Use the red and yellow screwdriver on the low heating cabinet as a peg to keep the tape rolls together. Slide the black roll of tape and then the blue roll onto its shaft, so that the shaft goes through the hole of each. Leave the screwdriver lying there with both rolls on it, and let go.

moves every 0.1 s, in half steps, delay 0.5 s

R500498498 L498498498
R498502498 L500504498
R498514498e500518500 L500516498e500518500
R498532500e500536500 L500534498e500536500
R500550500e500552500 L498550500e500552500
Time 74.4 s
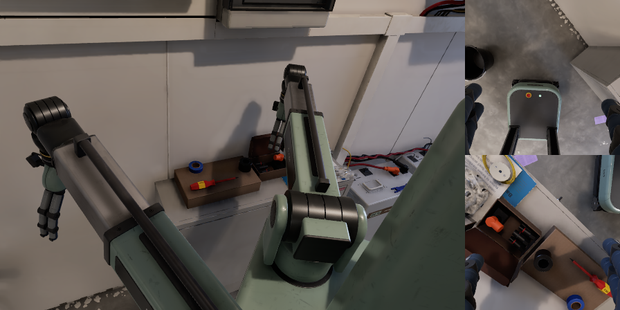C539 R565663480500600500464500407126t500425646i512574647m488574647e563605455 L429646363500600500536500593126t500575645i512426647m488426647e446590346

R500562500e500562500 L498562500e500562500
R500566498e500566498 L498566500e500566500
R498564498e500564498 L500564498e500564498
R498558498e500558498 L500560498e500560498
R498548498e500550500 L500550498e500552500
R500540498e500542500 L498542498e500544500
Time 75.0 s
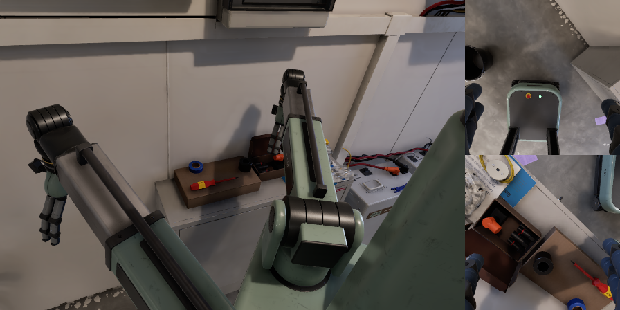C539 R564668480500600500464500407126t500425646i512574647m488574647e563610455 L429651363500600500536500593126t500575645i512426647m488426647e446596346

R500526498e500532500 L498528498e498532500
hold
hold
hold
hold
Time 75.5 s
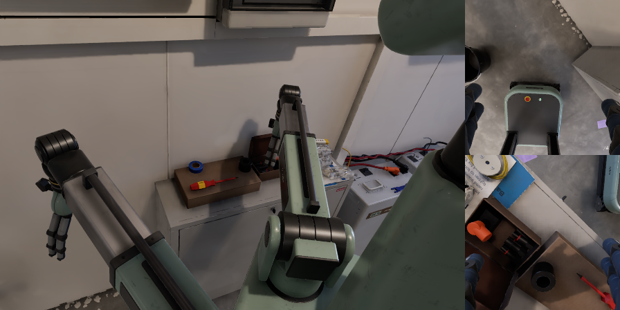C539 R564683480500600500464500407126t500425646i512574647m488574647e563625455 L429665363500600500536500593126t500575645i512426647m488426647e446611346

hold
R498498500502506500500t500511500i500488500m500488500 L516506522498518504500t500488500i500512500m500512500
R496498502502512502500t500512500 L535514545496536508500
R494500502502516502500t500511500i500489500m500489500 L554522571496554512500t500489500i500511500m500511500
R492500502504520504500t500508499i500490499m500490499 L564526583494564514500t500493499i500510499m500510499
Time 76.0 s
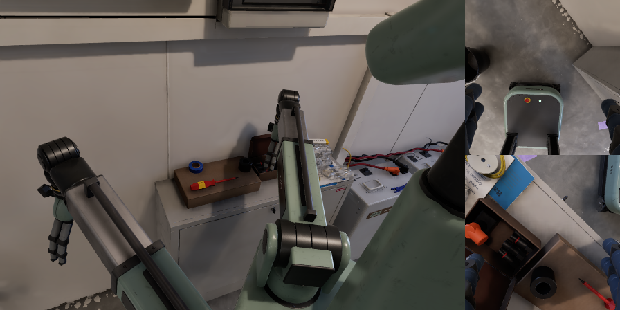C539 R565685480500600500464500407126t500425646i512574647m488574647e563627455 L429668363500600500536500593126t500575645i512426647m488426647e446613346

R490500502504522504500t500506500i500489500m500489500 L570528592494572516500t500494500i500511500m500511500
R490500502504526504500t500506500i500489500m500489500 L574530596494574516500t500494500i500511500m500511500
R488502504504526504500t500506500i500489500m500489500 L576530596496574516500t500493500i500512500m500512500
R486502504504526504500t500507500i500496500m500496500 L574530596496574516500t500493500i500512500m500512500
R486502504506526504500t500508500i500496500m500496500 L574530596498574514500t500492500i500512500m500512500
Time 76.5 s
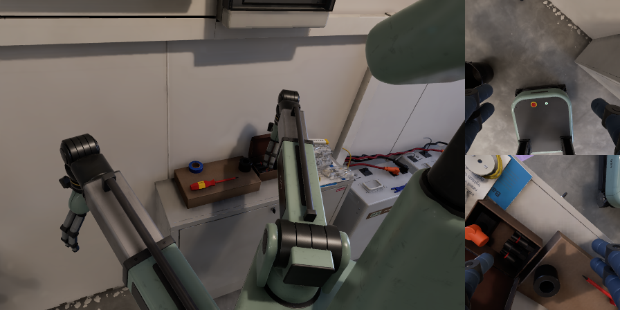C539 R564686480499600501456501410104t500438646i512560647m488560647e563627454 L437671373494600498560505580105t500562646i512440647m488440647e455616355

R486502504506528504500t500508500i500498500m500498500 L574530596498574514500t500492500i500510500m500510500
R484504506506528504500t500502500i500494500m500494500 L574530594498572514500t500492500i500505500m500505500
R482504506504528506500t500501500i500498500m500498500 L574530594498572512500t500491500i500504500m500504500
R480506508504526506500 L574530594498572512500t500491500i500502500m500502500
R478506508504526504500t500511499i500493499m500493499 L572530594498572510500t500499500i500504500m500504500
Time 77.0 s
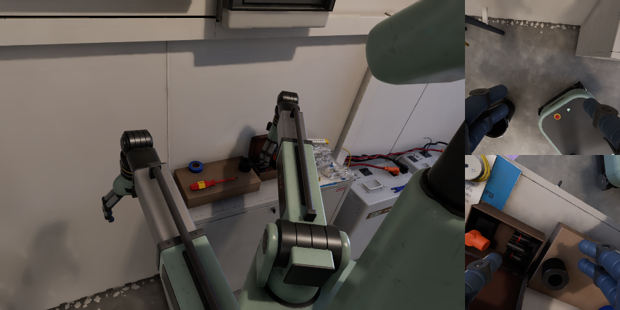C539 R561686481496600505440502420082t500448646i512547647m488547647e562628453 L452678394481598501592518536077t500552646i512457647m488457647e475622372

R476508507504526504500t500503500i500501500m500501500 L572528594500570510500t500492499i500509499m500509499
R472510509504526504500t500505500i500497500m500497500 L572530594500570510500t500497500i500502500m500502500
R468512511506526504500t500497500i500504500m500504500 L572530594500568508500t500489498i500505499m500505499
R464516513506526504500 L572530596500568508500t500499500i500495500m500495500
R458518515504524504500 L572530596500568506500t500501500
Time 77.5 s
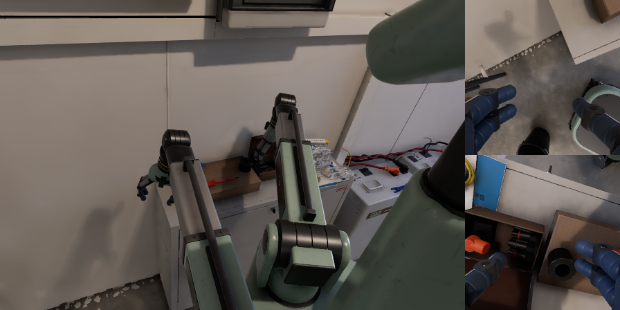C539 R558688483494599509424501435073t500453646i512543647m488543647e560630452 L468685416474596510595527483059t500540646i512464647m488464647e491628385

R454522517504522504500 L570528594502566506500
R456522519502516504500t500499500 L564526585502560504500
R458522517502510502500 L558524577502554502500
R464518515502506502500 L547518565500544502500
R470514511 L539514551500536502500
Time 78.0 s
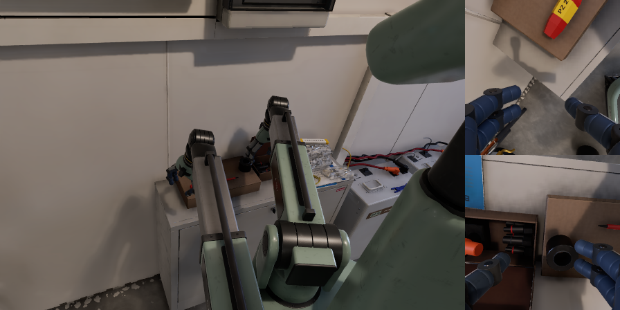C539 R551692486493599514413501451072t500455646i512544646m488544646e555633452 L484692437477595522572532438051t500535645i512466646m488466646e503635399

R482508506 L523508531502522500500
hold
R496498498
L498498498500500500500
hold
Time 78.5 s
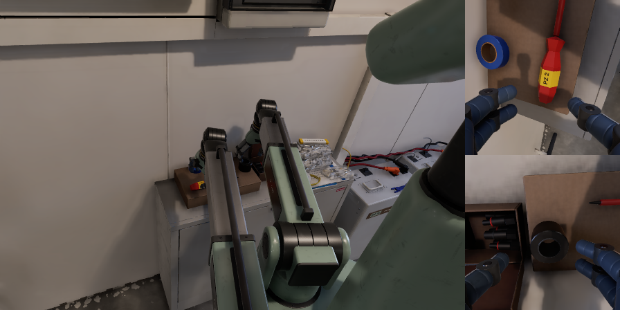C539 R542696490493598516409500458073t500454646i512544646m488544646e548637455 L497697454484594530542534416055t500537645i512464646m488464646e509639410

hold
hold
hold
R498496498 L498496498
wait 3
R498512498t500505500i500496500m500496500 L498512498t500495500i500505500m500505500
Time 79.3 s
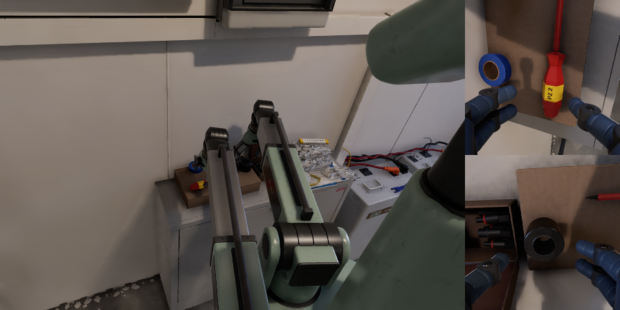C539 R541697490492598516409500458073t500454646i512544646m488544646e548637455 L498698455486594531538534414055t500537645i512464646m488464646e509640411

R498528498500500498500t500507500i500495500m500495500 L498528498
R498540498t500504500i500496500m500496500 L496542498t500495500
R498542498t500508499i500493500m500493500 L498544500t500495500i500505500m500505500
R498538498t500499500i500499500m500499500 L498538500t500499500i500500501m500500501
R498532498i500501500m500501500 L498530498t500493498i500505499m500505499
R498518500 L498516498t500498500i500503500m500503500
L498506498t500494499i500505499m500505499
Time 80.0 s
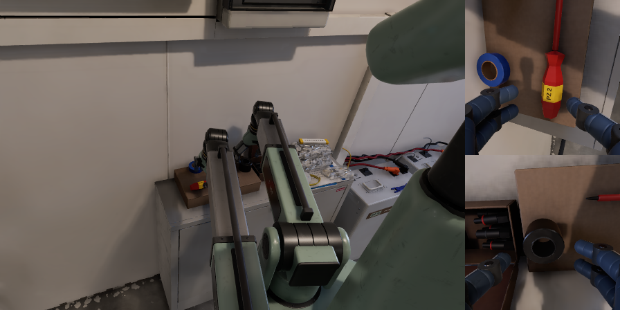C539 R541700490493599516409500458065t500459646i512541646m488541646e547640455 L498700455486594531538534414048t500533645i512468646m488468646e509643411

Lt500501501i500499500m500499500
Li500500501m500500501
L500498500
hold
hold
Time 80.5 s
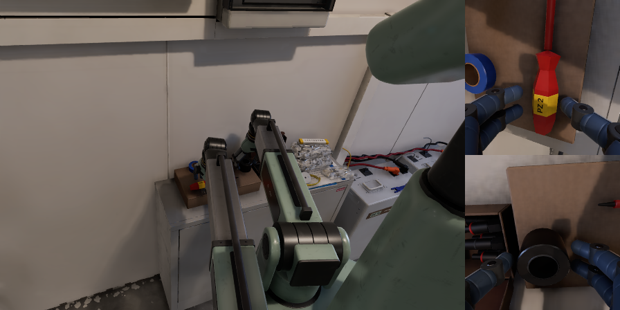C539 R541707490493599516409500458064t500459646i512540646m488540646e547646455 L498707455486594531538534414038t500527645i512472646m488472646e509649411

hold
L500498500
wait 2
Rt500512500i500488500m500488500 Lt500488500i500513499m500513499
hold
Rt500512500i500488500m500488500 Lt500494500i500505500m500505500
Rt500503499i500498500m500498500 Lt500494497i500504498m500504498
Rt500512496i500492498m500492498 Lt500485493i500511495m500511495
Rt500522493i500485496m500485496 Lt500476488i500519492m500519492
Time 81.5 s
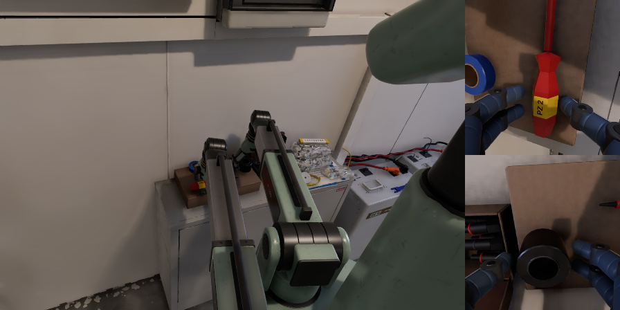C539 R541707490493599516409501458064t500459646i512540646m488540646e547645455 L498708456486594531538534414038t500528645i512473647m488473647e509649412

Rt500526491i500481495m500481495
Rt500527491i500479494m500479494 Lt500476489i500518493m500518493
R500484496
R500462494498500502500
R500434490496500508500 L498486498502500496500
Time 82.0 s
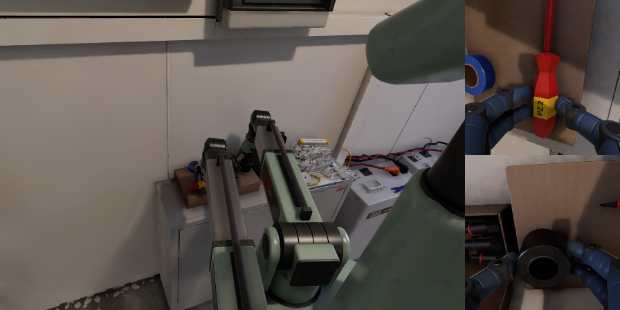C539 R541707490493599516409500458046t500468645i512532647m488531647e547645455 L498708456486594531538534414022t500520645i512481646m488481646e509649412

R498408486492500518500 L498464498504500490500
R496396482489500526500 L496450496508500482500
R494396480485500534500 L496448496513500472500
R492408480483500538500 L494456494517500464500
R490418482483500540500 L492464494519500458500
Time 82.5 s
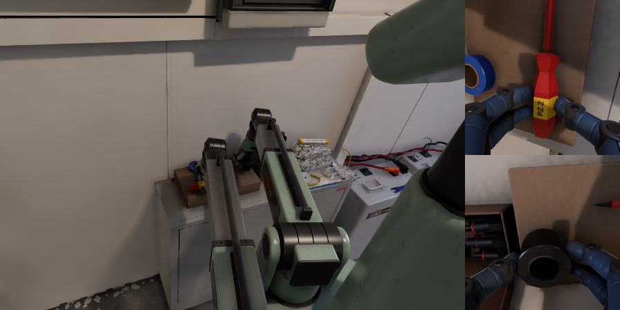C539 R541702489492599515409499458045t500469645i512531646m488531646e548641455 L498708456486594531538534414021t500520645i512481646m488481646e509648411

R490428482483500540500 L492470494519500456500
R488434480481500542500 L492478494519500456500
R488438480481500542500 L492482496519500456500
R486438478481500542500 L494486494519500456500
R483438476483500538500 L494488494519500458500
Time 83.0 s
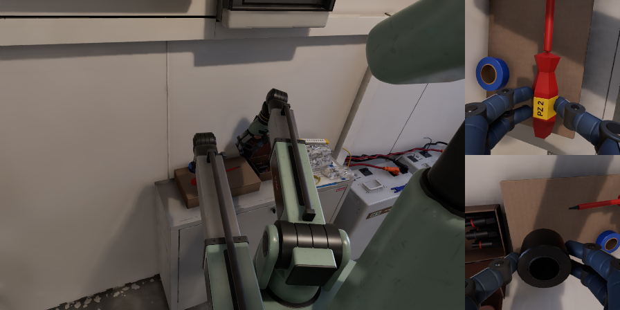C539 R539682485469595505413473460045t500469645i512531646m488531646e558627457 L498698455505592540545533417021t500520645i512481646m488481646e499642406

R481440474485500536500 L494492494517500462500
R475446471487500530500 L494494496515500466500
R471454469489500524500 L494494496513500472500
R473466475 L496496496508500482500
R482480484 L498498498506500490500
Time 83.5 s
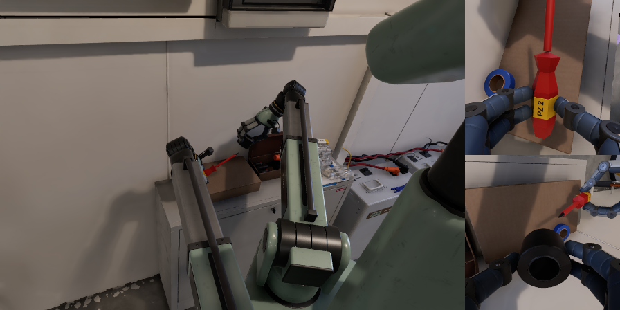C539 R536669481444583494424446465045t500469645i512531646m488531646e567623460 L497695455531580551555529421021t500520645i512481646m488481646e487644400

R492490494498500502500
hold
R498498498
hold
hold
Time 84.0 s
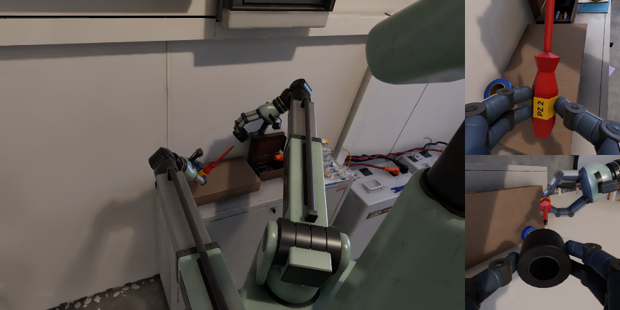C539 R530659475430570488435430470045t500469645i512531646m488531646e570620458 L497694454546567558560524424021t500520645i512481646m488481646e477651395

hold
L498496496
R498498498
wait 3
R502500482500498502500
R503506468498498502500
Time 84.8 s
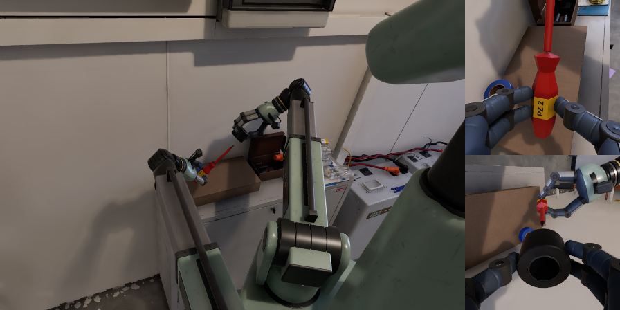C539 R530659475430570487435430471045t500469645i512531646m488531646e570620458 L497694454547566559561524424021t500520645i512481646m488481646e477651395

R489520460
R471534463
R457548469
R451554473
R449554475
R451554475
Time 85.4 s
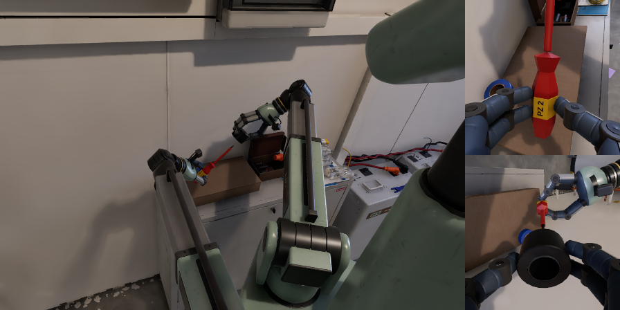C539 R530660472429569486436429470045t500469645i512531646m488531646e570622455 L497693454547566559560524424021t500520645i512481646m488481646e477651395

R457552477
R462548481
R472540485
R480532490t500525492i500478494
R488520492
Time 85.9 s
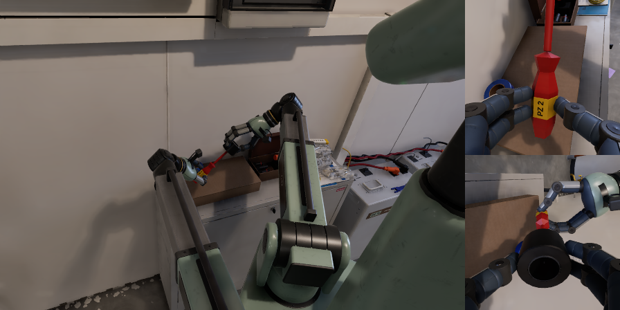C539 R521671466429569486436429471045t500469645i512531646m488531646e562632449 L497693454547566559560524424021t500520645i512481646m488481646e477651395

hold
hold
hold
Rt500519495i500484496m500484496
Rt500507499i500494499m500495499
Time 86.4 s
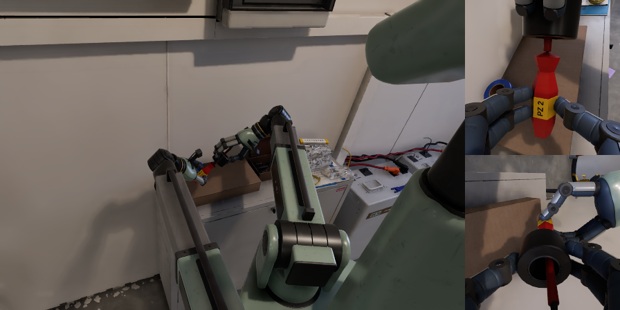C539 R514681462429569486436429471045t500469645i512531646m488531646e557639446 L497693454547566559560524424021t500520645i512481646m488481646e477651395

Rt500499500i500501500m500501500
Rt500497500i500503500m500503500
Rt500496500i500505500m500505500
Rt500486500i500515500m500515500
Rt500485500i500512500m500512500
hold
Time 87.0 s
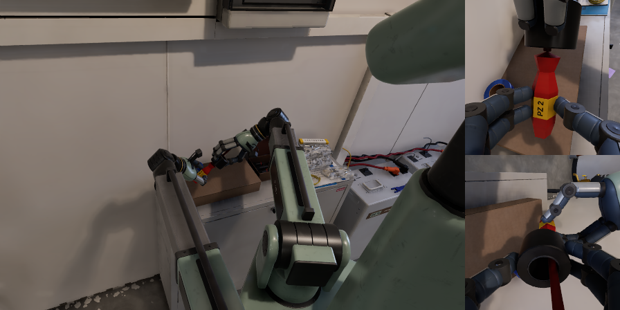C539 R514682462429569486436429471047t500468645i512532646m488531646e557639446 L497693454547566559560524424021t500520645i512481646m488481646e477651395

Rt500497500
Rt500501500
R500494502
R510480522502500498500t500502500
R517464546504498494500 L496498496
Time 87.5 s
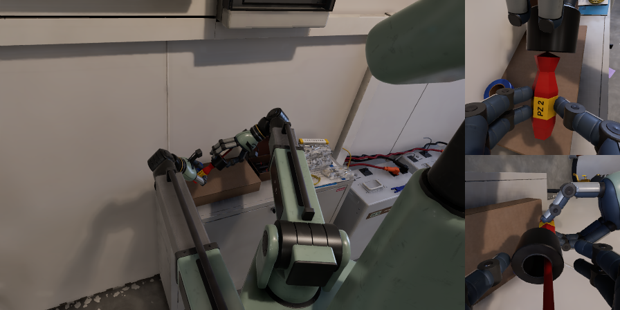C539 R514682462429569486436429471076t500452645i512545647m488544646e557639446 L497694454547566559560524424021t500520645i512481646m488481645e477651395

R516456568512498486500 L476498487
R508458576519496476500 L453498477
R495472566525494471500 L429496466
R483490550529494467500 L415496460
R473506533531494465500 L407496456
R468516521531494463500 L405496456
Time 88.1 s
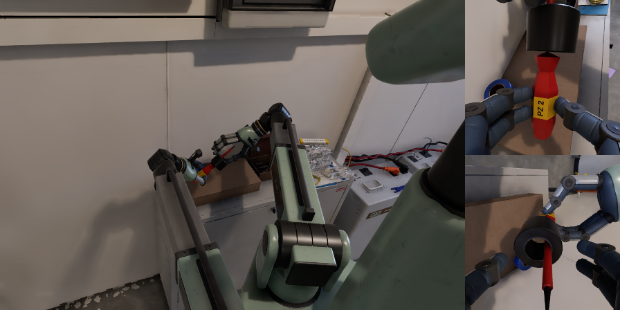C539 R516678467431571486435431469075t500453645i512546646m488545646e558637449 L496694454547566559560524424021t500520645i512481646m488481645e477651395

R460524515531494463500 L413498458
R456530513531494465500 L423498462
R444538509531494465500 L437498469
R434548507529494465500 L451498477
R424558502527496471500 L470496485
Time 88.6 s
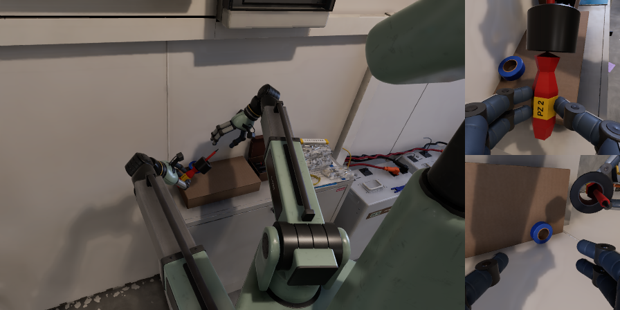C539 R513676480452587501422457454075t500453645i512546646m488545646e546626455 L478694446547566559561524424021t500520645i512481646m488481645e461651387

R420564498521496476500
R428558494514498486500
R442546493508498492500
R464528493
hold
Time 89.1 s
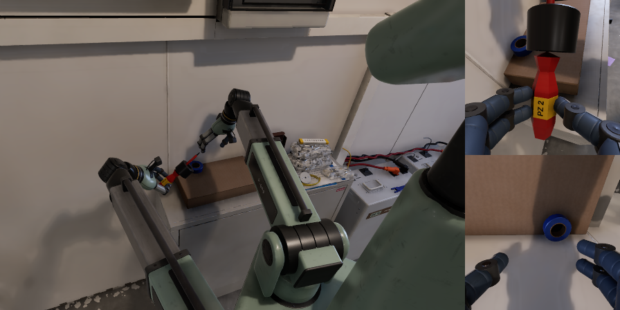C539 R502686483475595519418490444075t500453645i512546646m488545646e524630448 L465694439547566559561524424021t500520645i512481646m488481645e450651383

R496502498500500500500
hold
hold
Li500518494m500517495
hold
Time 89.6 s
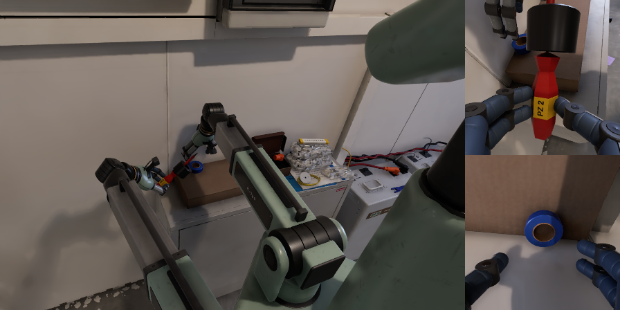C539 R491695482482595525418499443075t500453645i512546646m488545646e512638444 L465693439547566559560524424021t500520645i512481646m488481645e450651382

R502496500
hold
hold
hold
R498516498t500504500i500496500m500497500
R496538498t500505500i500495500m500495500
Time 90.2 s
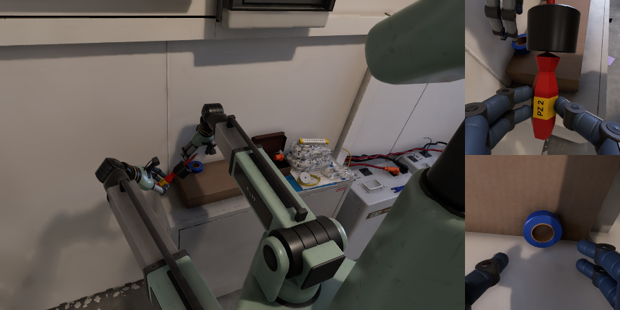C539 R491696482481595525418499443075t500453645i512546646m488545646e512638444 L465693439547566559560524424021t500520645i512481646m488481646e450651382

R496556496t500503500i500497500m500497500
R498560498t500508500i500494500m500494500
R498552498t500499500i500500501m500500501
R498542498t500499500i500501500m500501500
R500524498i500502500m500502500
R500510498
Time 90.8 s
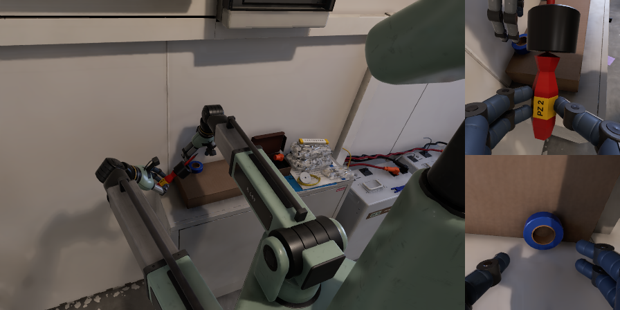C539 R491699483481595525418499443068t500457645i512542646m488542646e512642444 L465693439547566559560524424021t500520645i512481646m488481646e450651382

hold
hold
Rt500512500i500488500m500488500
hold
Rt500512500i500488500m500488500
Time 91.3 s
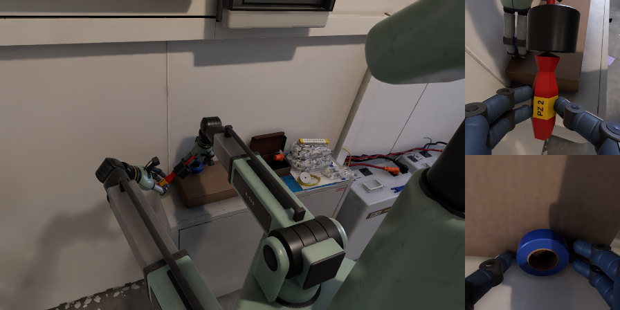C539 R490709482481595525418499443067t500457645i512542647m488542647e512649444 L465693439547566559560524424021t500520645i512481646m488481646e450651382

Rt500501500i500499500m500499500
Rt500510498i500494499m500493499
Rt500520494i500487497m500485496
Rt500527491i500480496m500479495
Rm500479495
R504486498t500526491i500478495m500477494
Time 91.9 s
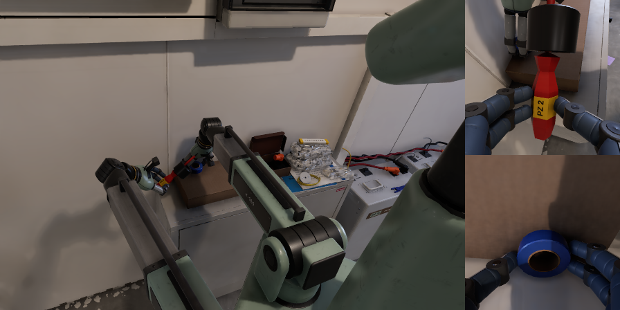C539 R490709482481595524418498443051t500467645i512536646m488534647e512649444 L465693439547566559560524424021t500520645i512481646m488481646e450651382

R508464494500500502500t500526492
R520434490498500506500
R536410487494500514500
R552396487490500522500 L508498502
R566392487487500528500 L522498508
R576394488485500534500 L540498517500502498500
R584398488483500538500 L553498525
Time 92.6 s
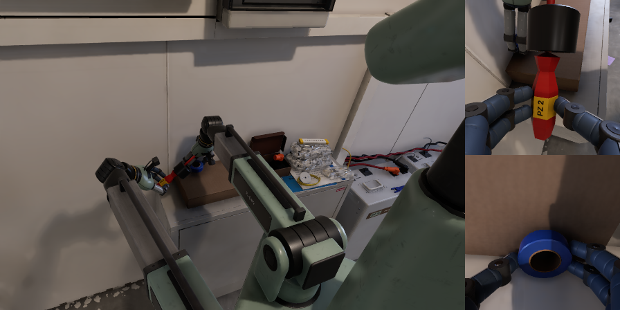C539 R492705482480595524418497443049t500468645i512535646m488533646e514645444 L465694439547566559560524424021t500520645i512481646m488481646e450651383

R586406490483500542500 L565498531
R588412490481500542500 L577498536502500498500
R586418490481500542500 L581498538
R584422488481500542500 L581498538504500496500
R576430486483500540500 L573498536
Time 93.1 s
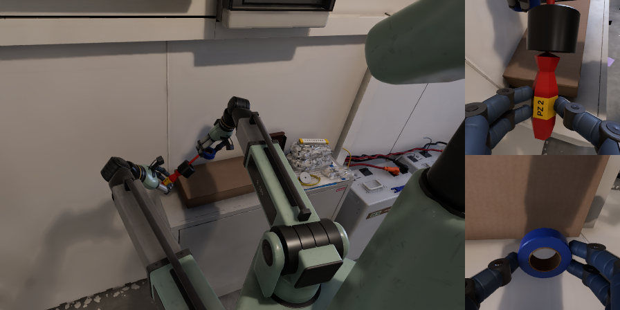C539 R504685479463592517420478444049t500468645i512535646m488533646e529632445 L469694441547566558560524424021t500520645i512481646m488481646e453651384

R566440483485500538500 L563498529
R548458481487498532500 L553498525
R525482477489498526500 L544498519
R506498480492500516500 L530496513
R498504486 L516496506502502498500
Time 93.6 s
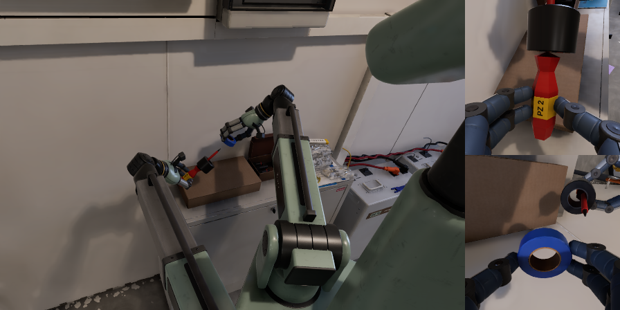C539 R523665477434575504433444451049t500468645i512535646m488533646e562623449 L487694451548565559560524424021t500520645i512481646m488481646e468652392

R498502494498500502500
hold
hold
hold
hold
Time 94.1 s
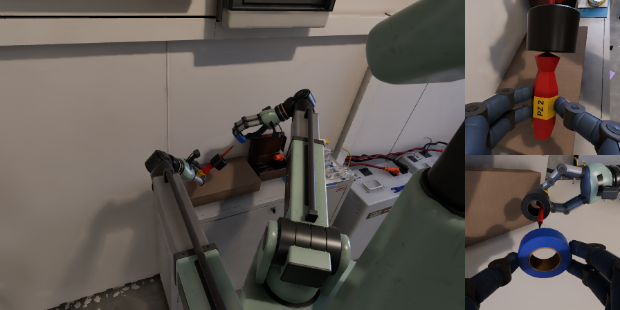C539 R529660473422563499444430455049t500468645i512535646m488533646e573625449 L496694455549564559560524424021t500520645i512481646m488481646e475652395

hold
R496498498
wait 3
R504506488496496502500
R506518480492492502500
R495530476492492502500
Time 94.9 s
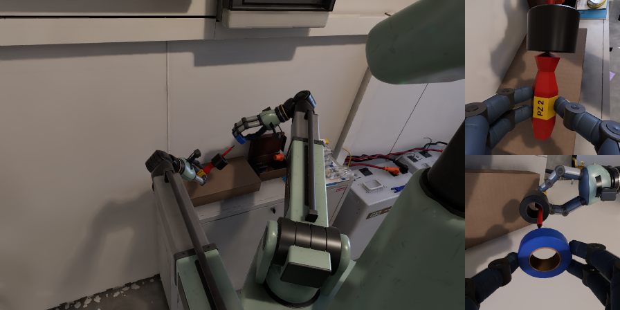C539 R529661473422563498445430455049t500468645i512535646m488533646e573625449 L496694455549564559560524424021t500520645i512481646m488481646e475653395

R477538475494496500500
R463544477
R458546479
R462544483
R468540485
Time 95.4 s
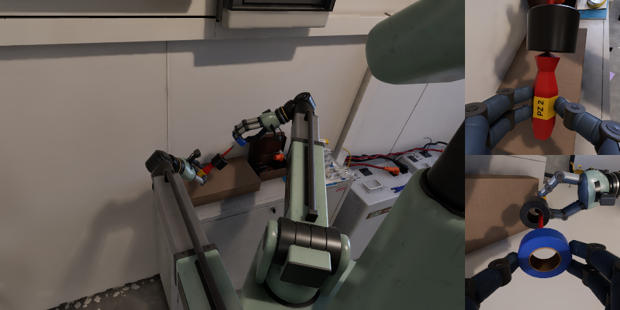C539 R530663471422562494446428456049t500468645i512535646m488533646e573627449 L496694455549564559560524424021t500520645i512481646m488481646e475653395

R478536490
R484528492
R490516494
hold
hold
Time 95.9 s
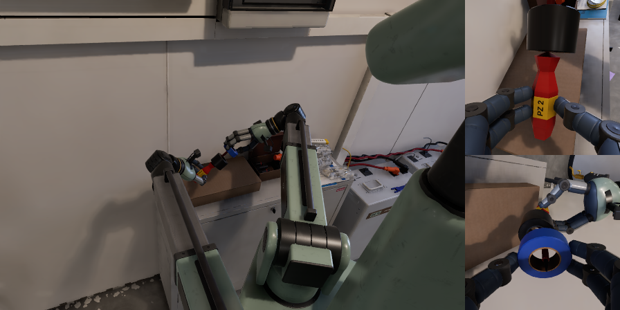C539 R522674466422562492447427456049t500468645i512535646m488533646e567636446 L496694455549564559560524424021t500520645i512481646m488481646e475653395

hold
hold
hold
hold
R500496498
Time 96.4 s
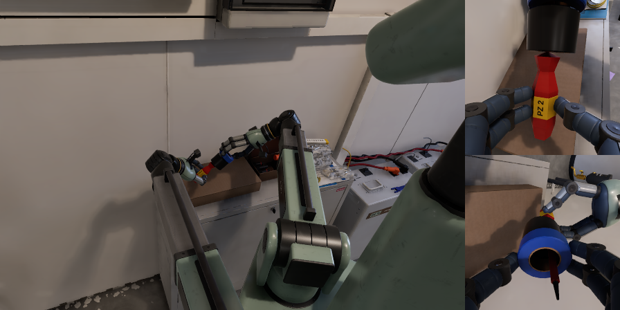C539 R520677465422562492447428456049t500468645i512535646m488533646e565640445 L496694455549564559560524424021t500520645i512481646m488481646e475653395

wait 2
Rt500513497i500489498m500489498 Li500519492m500518493
Rt500501500i500499500m500499500
Rt500498500i500502500m500502500
Rt500496500i500504500m500504500
Rt500489500i500511500m500511500
Rt500486500i500512500m500512500
Rt500490500i500506500m500509500
Rt500496500m500504500
R500498498
hold
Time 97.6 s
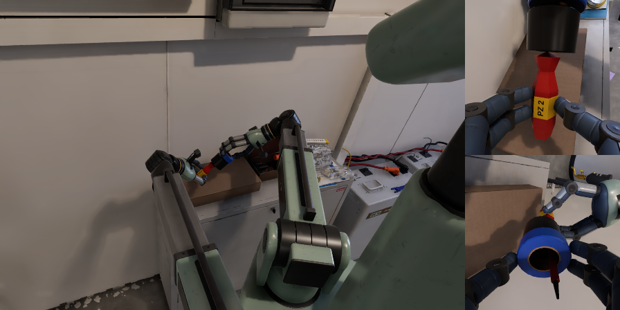C539 R520677465422562492447428456056t500464645i512538646m488535646e565639445 L496694455549564559560524424021t500520645i512482646m488482646e475653395

R508490502
R520476508
R536460519 L500496498498500504500
R549450527 L500494498494500514500
R557446533 L502492500487500526500
R563444541 L504490500485498534500
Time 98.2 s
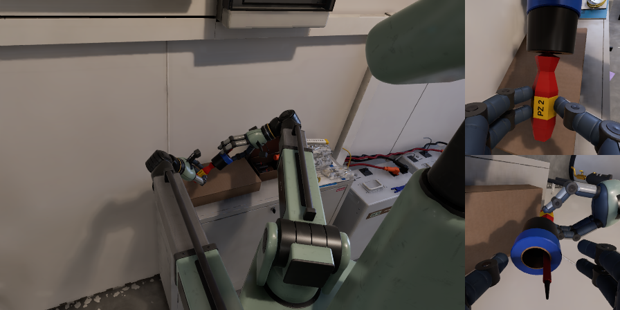C539 R520677465422562492447428456076t500453645i512546646m488546647e566639445 L496694455549564559560524424021t500520645i512482646m488482646e475653396

R563448545 L506490500483498538500
R563452549 L504490500483498542500
R559458547 L504492500481500542500
R551464543 L504496502481500542500
R543470537 L506504502481500542500
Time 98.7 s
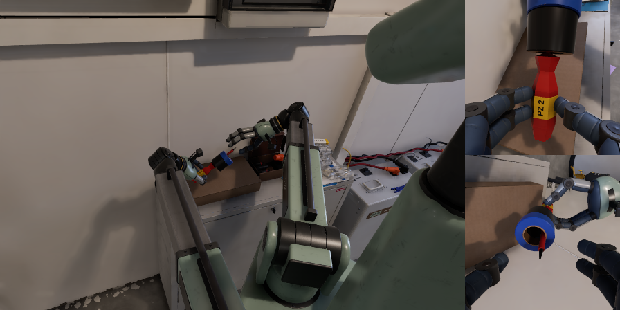C539 R529669471422562492447428456075t500453645i512546646m488546647e574631452 L496694455543571556557526422021t500520645i512482646m488482646e480648398

R533478531 L508514502481500542500
R522484520 L506526500483500538500
R512490510 L504542500487500532500
L502550500492500522500
L502552500494500516500
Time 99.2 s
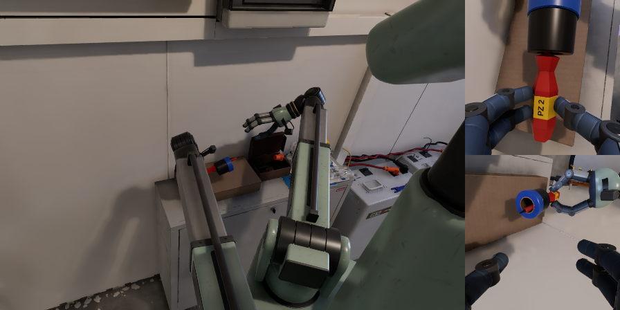C539 R542660481422562492447428456075t500453645i512546646m488546647e585624462 L497693455518588545549532419021t500520645i512482646m488482646e494639404

L500542500496500510500m500516494
L500534498498500506500
L500522498
L500510498500500502500
hold
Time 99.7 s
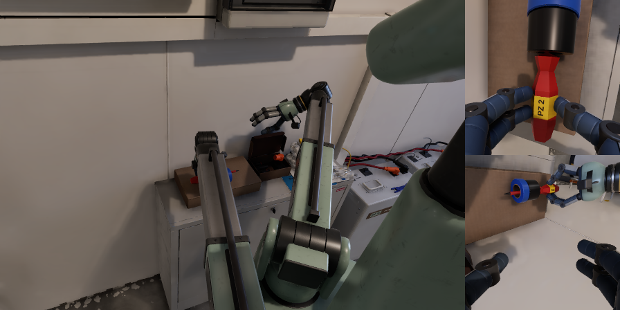C539 R546657485422562492447428456075t500453645i512546646m488546647e588623465 L498701455496593535541534415021t500520645i512482646m488482646e504643409

hold
hold
hold
Lt500487495i500510497m500510497
Lt500499500i500501500m500501500
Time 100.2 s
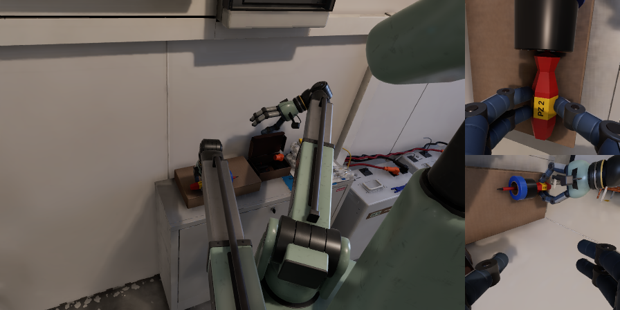C539 R546657485422562492447428456075t500453645i512546646m488546647e588623465 L498708456491594534539534415021t500520645i512482646m488482646e507649410

Lt500502500i500498500m500498500
Lt500504500i500497500m500496500
Lt500509500i500491500m500490500
Lt500513500i500487500m500487500
Lt500509500i500490500m500491500
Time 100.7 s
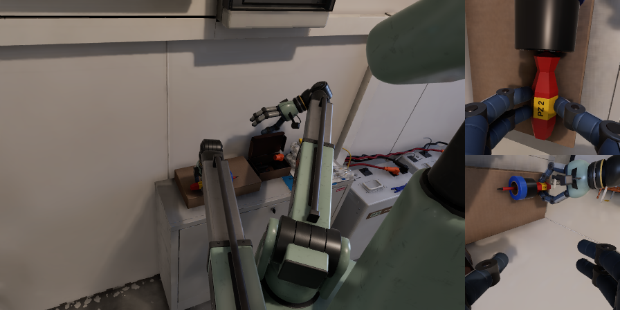C539 R546657485422562492447428456075t500453645i512546646m488546647e588623465 L498708455491594534539534415021t500520645i512481646m488481646e507649410

Lt500506500
Lt500504501i500499500
Lt500505501
L498488498
L498460498t500505501
